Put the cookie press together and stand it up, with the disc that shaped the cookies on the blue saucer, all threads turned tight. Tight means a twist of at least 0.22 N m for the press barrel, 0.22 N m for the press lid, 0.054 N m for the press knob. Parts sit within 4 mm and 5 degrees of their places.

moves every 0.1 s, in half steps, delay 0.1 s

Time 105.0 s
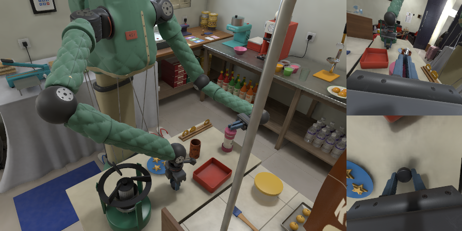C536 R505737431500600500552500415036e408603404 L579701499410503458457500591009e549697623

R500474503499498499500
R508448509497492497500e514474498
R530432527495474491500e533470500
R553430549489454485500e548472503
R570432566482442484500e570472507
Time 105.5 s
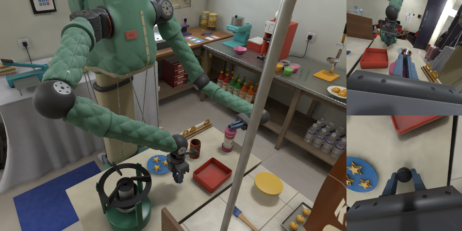C536 R510726435505600497563495422036e408598403 L579701499410503457457500591009e549697623

R578434575480434483500e582472510
R580438576481432485500e588472515
R577440576482434489500e591470518
R575440578482436492500e598464522
R578438581483434493500e606460528
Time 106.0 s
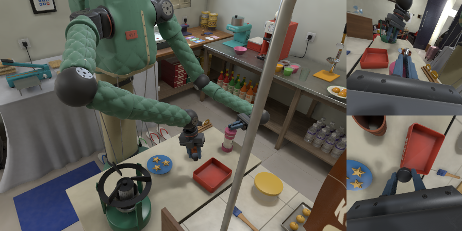C536 R532709455523597488594475476036e425588406 L579701499410503458458500591009e549697623

R575440578486436496500e603454534
R577440579487438498500e601452538
R577440579490438498500e602452545
R579442579490436498500e601452549
R584444581490432495500e600458555
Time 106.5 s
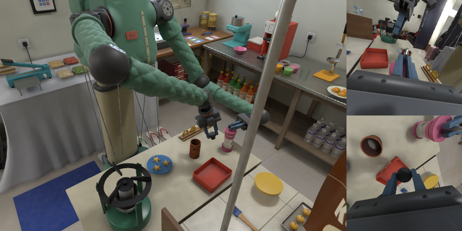C536 R554693476531595493589473536036e449573414 L579701499410503458458500591009e549697623

R582452582489432494500e595464557
R578458578486436491500e592476560
R574468570485442489500e583486557
R557486554489454491500e570502548
R534502532493470493500e549514534
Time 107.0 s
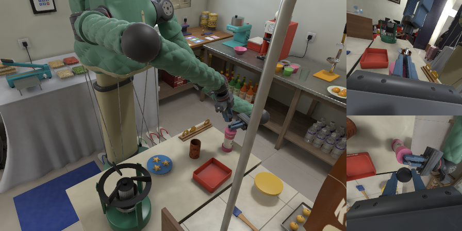C536 R576683497539592502552476582036e470561427 L579701499410503458458500591009e549697623

R513504515496484496500e534518523
hold
R496498501
hold
hold
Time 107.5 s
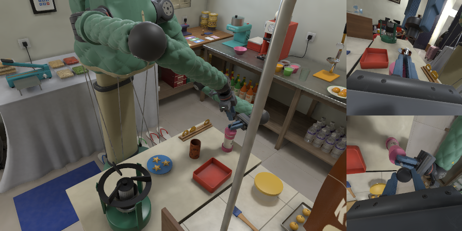C536 R580683500541591504542477588036e475561431 L579701499410503458457500591009e549697623

hold
hold
hold
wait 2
R496502498
R496506498
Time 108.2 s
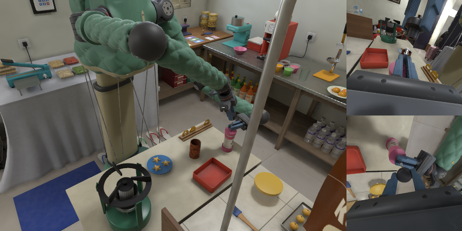C536 R580683500540591504543477587036e475561431 L579701499410503458457500591009e549697623

R496508501
R496508501
R496508501
R494508500
R494508500
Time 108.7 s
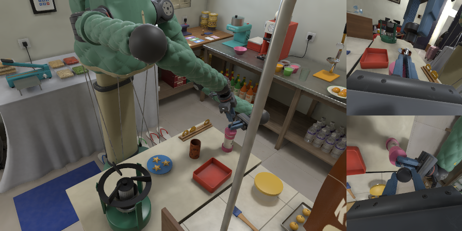C536 R580686500540591504543477587036e476563431 L579701499410503458457500591009e549697623

R497508500
R497508500
R496508501
R497506500496492498500
R500504500492482500500
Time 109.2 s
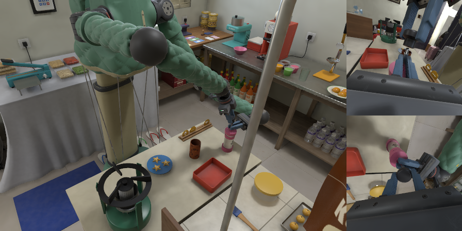C536 R580688500540591504543477588036e476565431 L579701499410503457457500590009e549697623

R500500500490478501500
R501498501489476502500e526508520
R501498501488476511500e526522517
R501500501489478521500
R500500500490478525500
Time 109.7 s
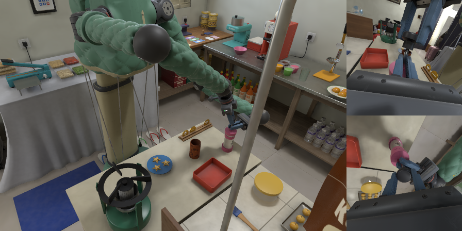C536 R581689500536593504525487596036e479564433 L579701499410503457457500590009e549697623

R501498501490476528500
R501498501491474529500
R499500501493474528500
R497500500495474524500
R497500500496476520500
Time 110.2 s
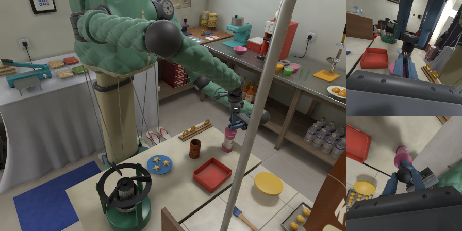C536 R582690500510599501504498600036e487562441 L579701499410503457457500590009e549696623

R497500500498480513500
R496504501498490504500
R494506500
R496504498
R497502500500500500500
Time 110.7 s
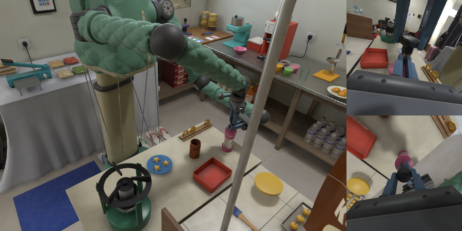C536 R582691500500600500490500599036e490565443 L579701499410503458457500591009e549696623

R497504500
hold
hold
R497506500500532500500
R497506500500568500500
R497506500500590500500e523512522
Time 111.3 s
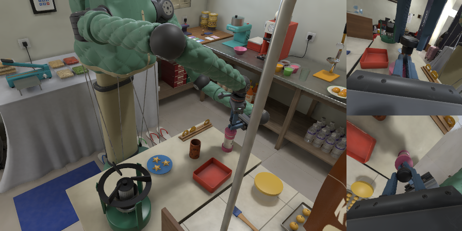C536 R582691500500600500506500600036e490565443 L579701499410503457457500590009e549696623

R497506500500604500500
R497506500500612500500
R497506500500610500500e524508524
R496506498500610500500
R497506500499612499500e525502528
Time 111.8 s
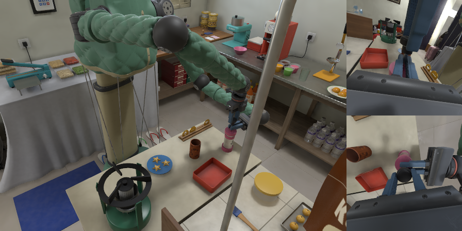C536 R582691500499600500586501552036e493560447 L579701499410503457457500591009e549697623

R497506500499614499500
R497506500499614499500e528498534
R497506500499616499500
R497506500499618499500
R497506500499618499500e529498538
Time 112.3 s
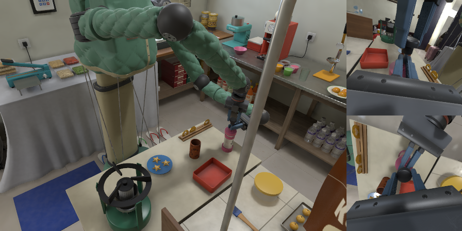C536 R582691500499600500587501450036e496552453 L579701499410503457457500590009e549697623

R497506500499616499500
R497506500499616499500e532496544
R497506500499618499500
R497506500499618499500e534494553
R497506500499618499500
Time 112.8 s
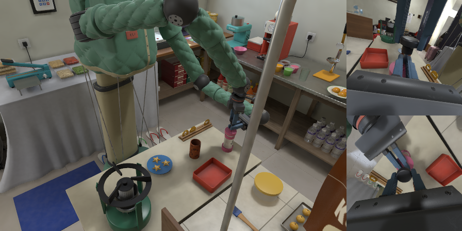C536 R582691500499600500496500400036e500543463 L579701499410503457457500590009e549697622

R497506500500612500500
R499506499500614500500e528512540
R499506499499612499500e520524519
R496506498499612499500e515534502
R496506498499612499500e513536496
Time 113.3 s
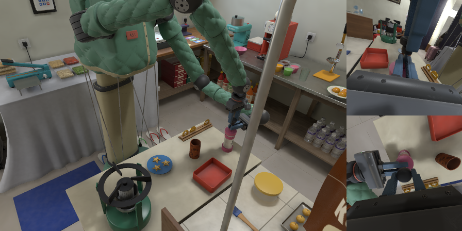C536 R582691500499600500411499454036e505535475 L579701499410503457457500590009e549697622

R497506497500612500500e513536496
R497506500500606500500e511542488
R497506500499592499500e503554468
R497506500499570499500e499558460
R497506497500536500500
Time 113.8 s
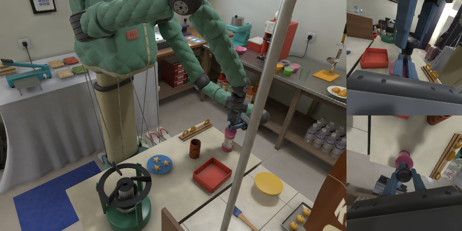C536 R582691500500600500410500543036e504536473 L579701499410503457457500590009e549697622

hold
hold
hold
R496498501500500500500
hold
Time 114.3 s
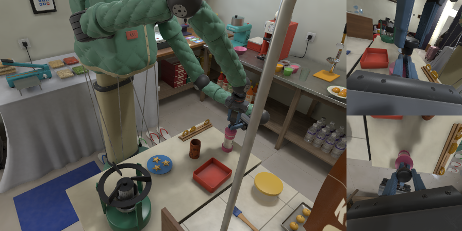C536 R582691500500600500414499552036e503538470 L579701499410503457457500590009e549697623

hold
hold
hold
hold
R496496501
hold
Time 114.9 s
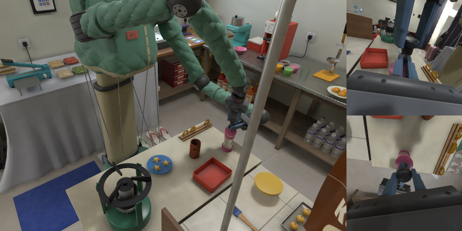C536 R582691500500600500414500552036e503538470 L579701499410503457457500591009e549697623

R496498501500500500514
hold
hold
R497498500
R497498500500494500500
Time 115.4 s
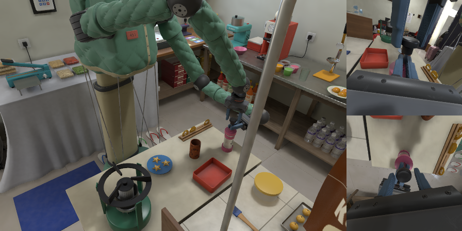C536 R582691500500600500414499552050e503537470 L579701499410503457457500591009e549697623

R497502500500468500500e494568452
R499506499499440499500e478610410
R496506496501416499500e461638387
R496502496501400499500e468628413
R497500497499394499500
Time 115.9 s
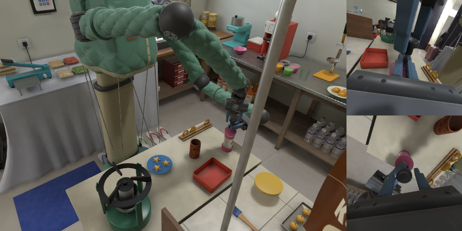C536 R582692500499600501400499504050e496551454 L579701499410503457457500590009e549697623

R498498504499392499500
R498496507500392500500
R498498504500392500500
R497498500501392499500
R494500497501390499500
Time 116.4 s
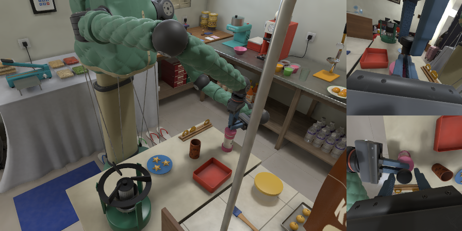C536 R582692500500600500444500417050e492563445 L579701499410503457457500590009e549697623

R496498496500394500500e506538500
R496498501500394500500
R498498504500390500500
R497498503500392500500
R497498500501394499500e508538503
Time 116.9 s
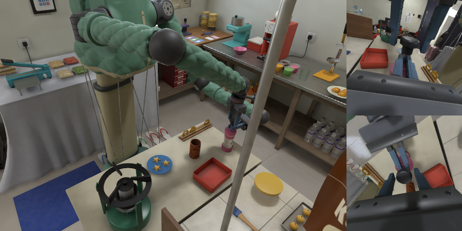C536 R582692500499600500542500409050e489569442 L579701499410503458457500591009e549697623

R496500498501394499500
R497498500499390499500
R497498500499392499500e512536508
R497498500500394500500
R497498500500392500500
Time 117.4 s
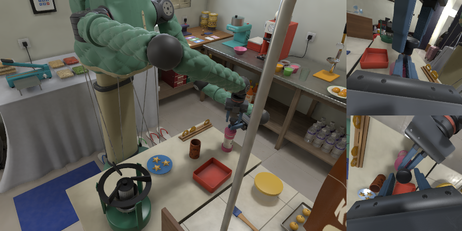C536 R582692500500600500599500487050e488572440 L579701499410503457457500591009e549697623

R496498501500394500500e508532506 L497498500
R496498501500394500500
R497498500500406500500
R496498498500422500500e511524509
R496498498500456500500
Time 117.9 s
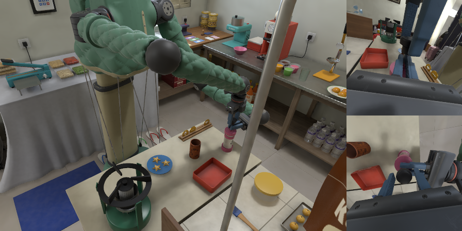C536 R582692500500600500569500572050e487576438 L579701499410503458457500591009e549697623

R497498500500486500500
hold
hold
R497498500500500500479
hold
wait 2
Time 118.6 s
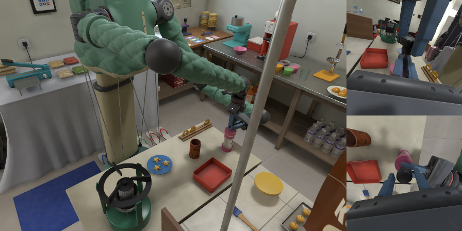C536 R582692500500600500559500580046e487576438 L579701499410503458457500591009e549697623

hold
hold
hold
R496498501500500500490
R496498501500506500500
R497498500500530500500
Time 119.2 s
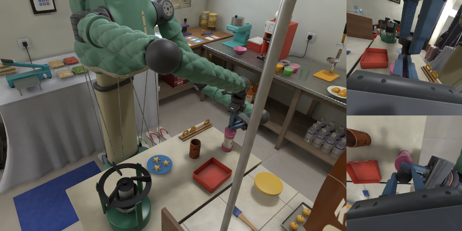C536 R582692500500600500560500580036e487576438 L579701499410503458458500591009e549697623

R497498500500560500500
R497498500500586500500
R496498501500600500500e516510515
R496498501499606499500
R497498500499606499500
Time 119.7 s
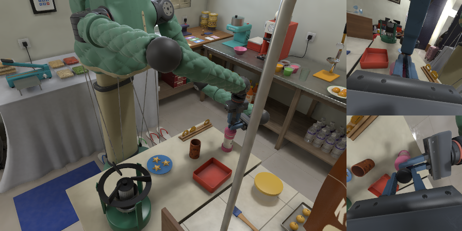C536 R582692500500600500597500522036e487574439 L579701499410503458458500591009e549697623

R497498500500608500500e518510516
R497498500500608500500
R497498500500606500500
R497498500499606499500
R497498500499606499500e520506519
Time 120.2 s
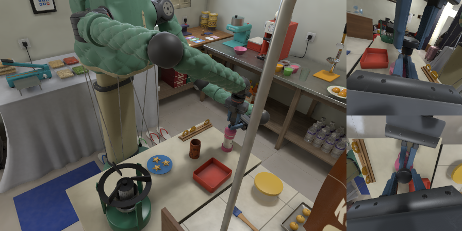C536 R582692500500600500570501429036e488571440 L579701499410503457457500590009e549697623

R499498501500606500500
R499498501500610500500
R497498500499608499500e522504521
R499498499499610499500
R499498499500610500500
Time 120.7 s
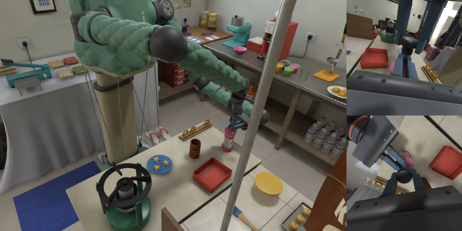C536 R582692500500600500478500403036e490567443 L579701499410503457457500590009e549697623

R497498500500608500500e523508522
R497498500499608499500
R497498500499608499500
R496498498500608500500e523500525
R497498497500610500500
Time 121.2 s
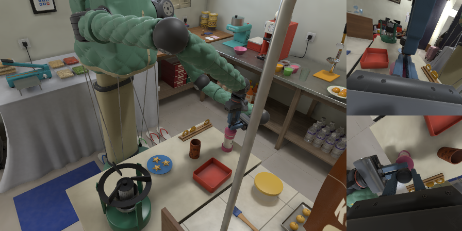C536 R582692500500600500406500467036e492561446 L579701499410503457457500590009e549697623

R499498499500608500500
R499498499499596499500
R496498498499574499500
R496498498500542500500
hold
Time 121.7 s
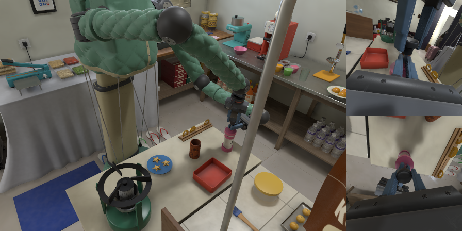C536 R582692500500600500413500549036e495554451 L579701499410504457457500590009e549697623

hold
hold
R497498500500500500514
hold
hold
hold
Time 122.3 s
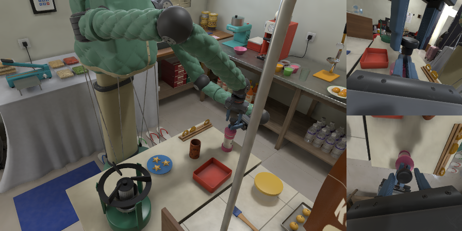C536 R582692500500600501414499551050e495554452 L579701499410503457457500591009e549697623

R497498500499492499500
R497498500499464499500
R496498501500434500500e501562483
R496498501500412500500e479614449
R496498498500398500500e466640439
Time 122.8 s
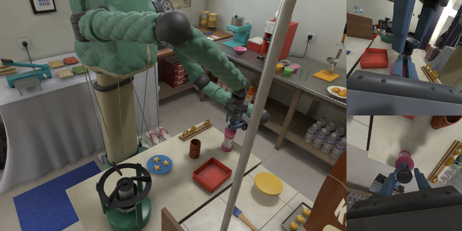C536 R582692500500600500402500518050e494557449 L579701499410503458457500591009e549697623

R495500494500394500500
R496500498500394500500
R498498504499390499500
R498498504500392497500
R499498501500394500500
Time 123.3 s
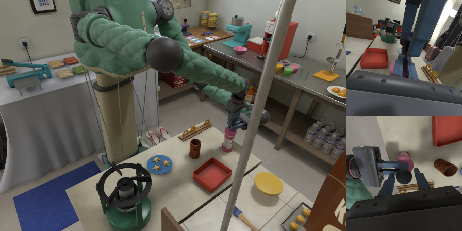C536 R582692500500600500432500427050e488574439 L579701499410503458458500591009e549697623

R496498498500392500500
R496498498500392500500e511526509
R496498498500390500500
R497498500500392500500
R497498500501392499500
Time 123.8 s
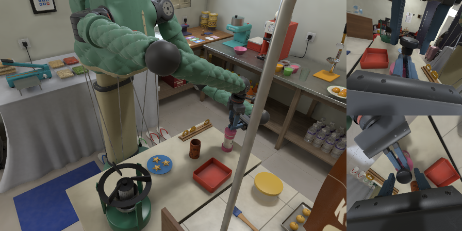C536 R582692500500600500526500404050e486577438 L579701499410503458458500591009e549697623

R499498501501392499500e512526511
R496498501500392500500
R496498501500390500500
R497498500500390500500
R497498500500392500500e514522512
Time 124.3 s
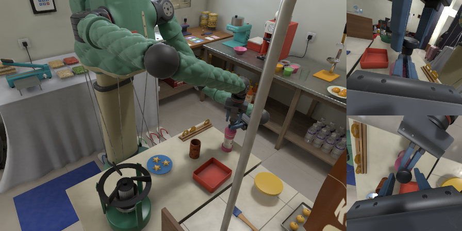C536 R582692500500600500596500471050e485579437 L579701499410503457457500591009e549697623

R497498500500390500500
R497498500500392500500
R496500501500390500500
R497496500501394499500e512520511
R497498500500404500500
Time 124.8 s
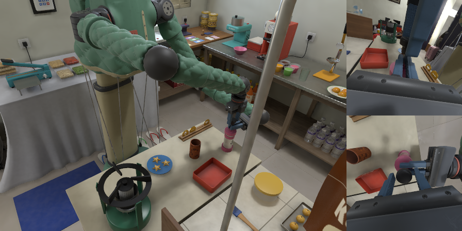C536 R582692500500600500575500566050e485581437 L579701499410503458457500591009e549697623

R497498500499424499500
R496498501500456500500
hold
hold
R497498500
